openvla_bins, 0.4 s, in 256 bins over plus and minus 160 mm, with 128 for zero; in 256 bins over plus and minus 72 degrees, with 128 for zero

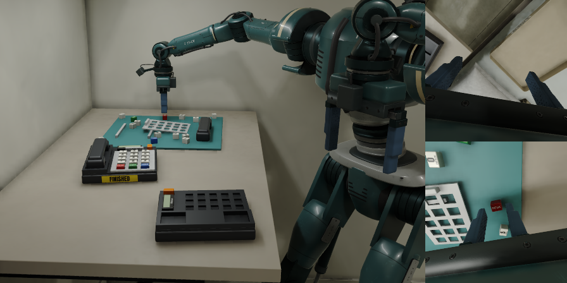R -176 -121 1772, 0 95 31, -7 -31 95, 34. L 232 18 771, -1 95 32, 53 27 -80, 110. Base. Camera 497, 1 -95 -32

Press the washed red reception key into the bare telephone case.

128 129 129 128 128 128 78 128 128 128 128 128 128 255 128 128 128
